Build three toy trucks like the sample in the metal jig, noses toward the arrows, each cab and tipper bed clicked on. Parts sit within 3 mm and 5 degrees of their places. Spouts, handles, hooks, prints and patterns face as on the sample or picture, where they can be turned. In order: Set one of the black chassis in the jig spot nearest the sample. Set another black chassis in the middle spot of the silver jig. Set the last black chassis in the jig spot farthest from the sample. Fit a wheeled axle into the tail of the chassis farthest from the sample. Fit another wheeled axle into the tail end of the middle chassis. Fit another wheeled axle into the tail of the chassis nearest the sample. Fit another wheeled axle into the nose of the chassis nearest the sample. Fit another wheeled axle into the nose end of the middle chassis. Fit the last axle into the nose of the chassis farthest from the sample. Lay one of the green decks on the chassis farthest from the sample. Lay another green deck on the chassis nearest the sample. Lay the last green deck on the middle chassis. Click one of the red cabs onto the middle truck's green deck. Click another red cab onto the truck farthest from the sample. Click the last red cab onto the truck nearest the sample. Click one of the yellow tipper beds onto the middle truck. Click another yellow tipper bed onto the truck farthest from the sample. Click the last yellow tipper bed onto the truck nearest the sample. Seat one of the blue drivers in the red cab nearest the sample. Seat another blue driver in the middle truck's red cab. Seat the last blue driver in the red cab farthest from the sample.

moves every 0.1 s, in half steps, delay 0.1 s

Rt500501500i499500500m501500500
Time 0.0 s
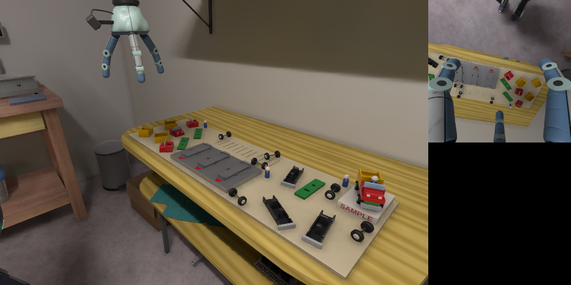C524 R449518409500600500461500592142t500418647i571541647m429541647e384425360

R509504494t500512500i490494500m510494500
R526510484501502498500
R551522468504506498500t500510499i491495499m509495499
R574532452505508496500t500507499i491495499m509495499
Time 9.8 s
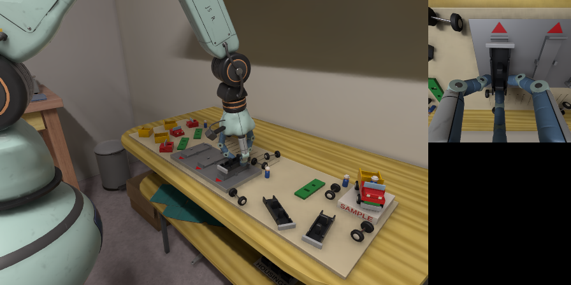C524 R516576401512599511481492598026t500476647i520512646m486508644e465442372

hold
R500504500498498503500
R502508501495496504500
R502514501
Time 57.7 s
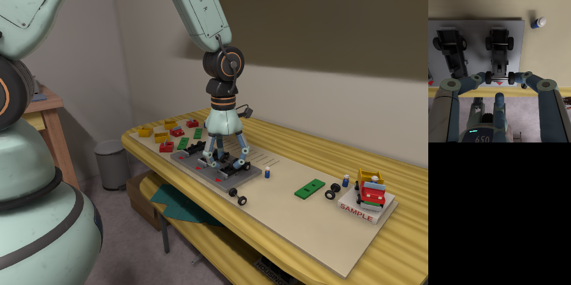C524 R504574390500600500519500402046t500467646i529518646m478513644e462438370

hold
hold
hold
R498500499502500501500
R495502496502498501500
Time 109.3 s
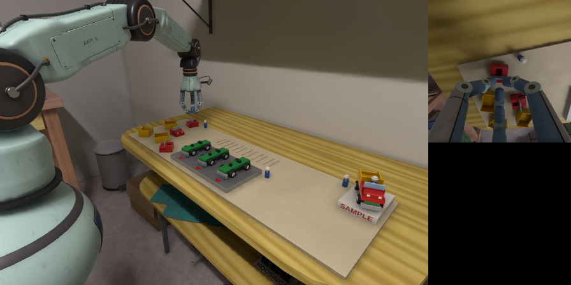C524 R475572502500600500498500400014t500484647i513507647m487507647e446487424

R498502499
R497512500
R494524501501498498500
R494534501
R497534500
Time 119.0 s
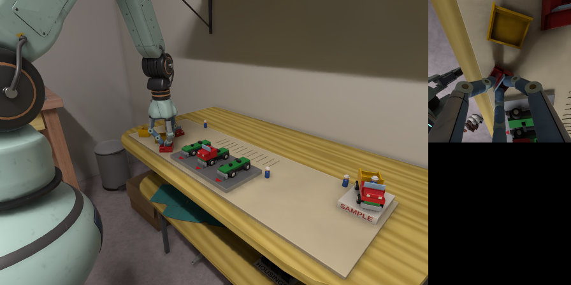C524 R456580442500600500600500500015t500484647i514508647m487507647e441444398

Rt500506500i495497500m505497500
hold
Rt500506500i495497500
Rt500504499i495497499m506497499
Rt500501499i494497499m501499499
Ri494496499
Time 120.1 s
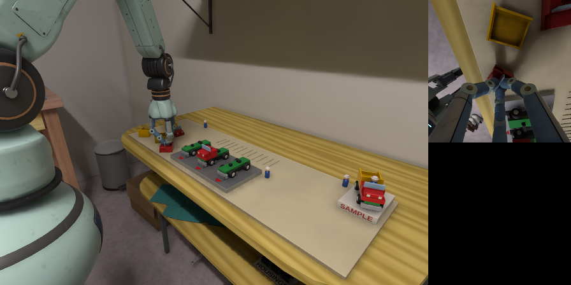C524 R456580442500600500600500500001t500491647i507505646m494505646e441444398

R505464496500496500500
R522444484500482500500
R543432467501460498500
R561440453498442499500
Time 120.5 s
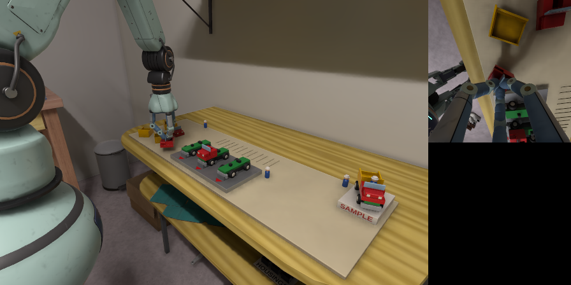C524 R458573440500600500600500506000t500491646i506505646m494505646e440440393

R572456446498432499500
R569478449498434499500i482487487m516487488
R560496455498444499500
R542510469498460499500
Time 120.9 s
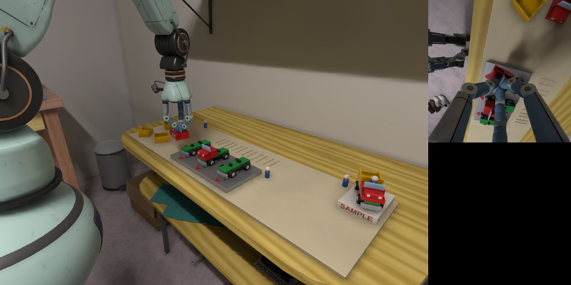C524 R472564430500600501587500550000t500491646i506505646m494505646e443434382

R521516485498480499500
R507512497
Ri483486487m516486488
R500502500500500500500
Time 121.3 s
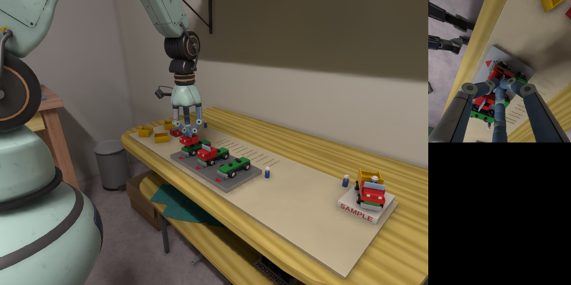C524 R478566425500600500576500565000t500491646i506505646m494504646e446435382

hold
hold
R501502498
R501506498
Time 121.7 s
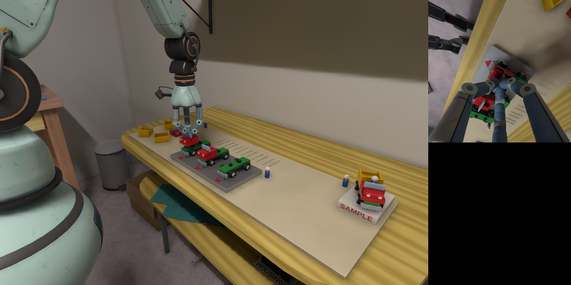C524 R478566425500600500576500565000t500491647i506504646m494504646e446435382

R501512498
R500518500
R500516500i484486486m515486488
R500508500
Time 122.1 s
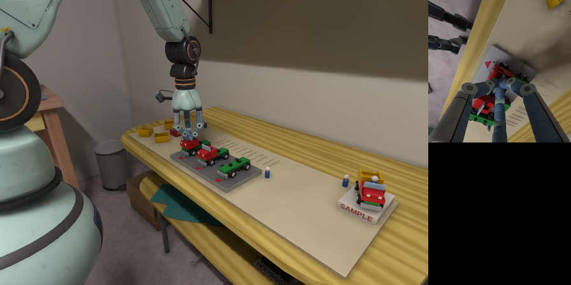C524 R479569425500600500576500565000t500491647i506504646m494504646e447437383

R500504500i481489486m519489486
hold
hold
R500506500
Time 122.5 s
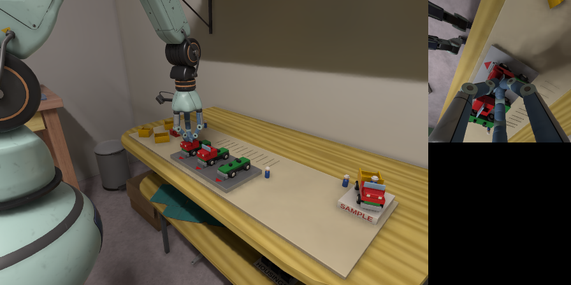C524 R479570425500600500576500565000t500491647i506504646m494504646e448437384

R500512500
R500516500
R500520500
R500524500
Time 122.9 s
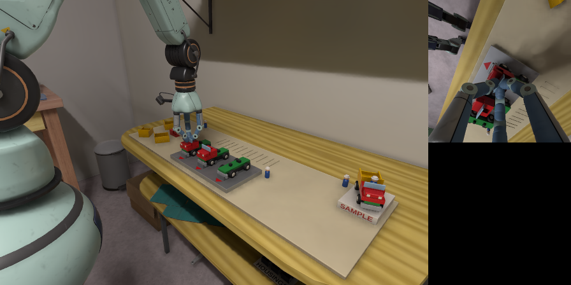C524 R478571425500600500576500565000t500491647i506504646m495504645e448437384

R500526500
hold
R501526498
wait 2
R502516501t500509496i490494495m509494495
R502506501t500499500i499500500m501500500
R502500501t500498500i502501500m498501500
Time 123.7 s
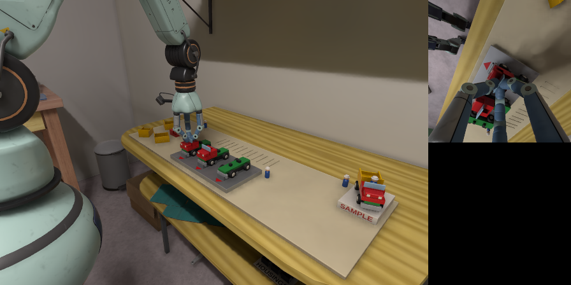C524 R479571425500600500576500565000t500491647i506504645m495504645e448438384

R502496501t500496500i503502500m497502500
Rt500494500i506503500m494503500
Rt500494499i506503500m493503500
Rt500497500i504502501m495502501
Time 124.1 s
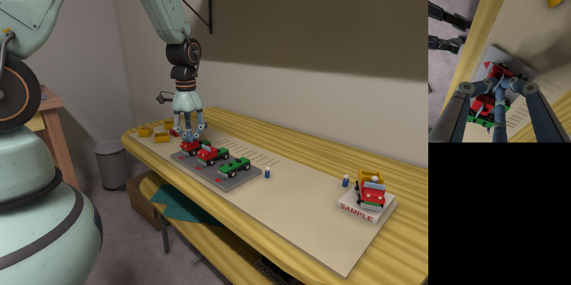C524 R479570425500600500576500565008t500486647i510506646m491506646e448437384

Ri502501501
R500496500
R500478500t500505498i495496498m505497498
R498460506500502500500t500502500i500499500m500499500
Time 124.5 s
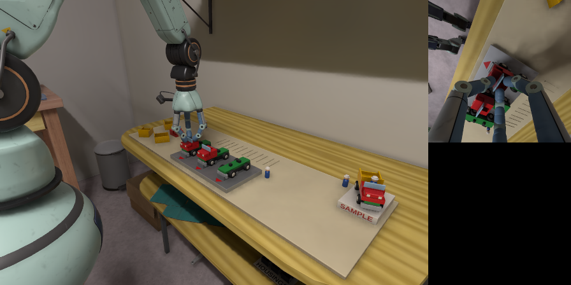C524 R479570425500600500576500565017t500483647i514508647m486508646e448437384

R484464543500512500500
R470478582500524500500m498501501
R462492603500530500500t500499500
R461498612502532501500
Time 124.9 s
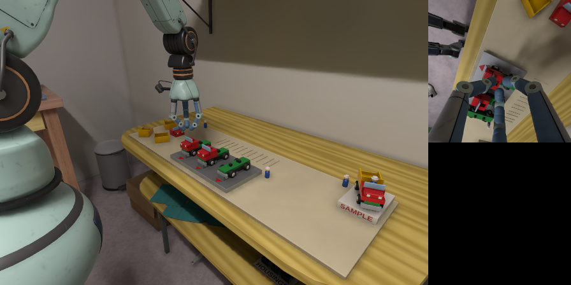C524 R476563434500600500581500558014t500485647i513507646m487507646e444436385

R459502611502532501500
R459504611502532501500
R459512611502530501500
R462522603502528501500
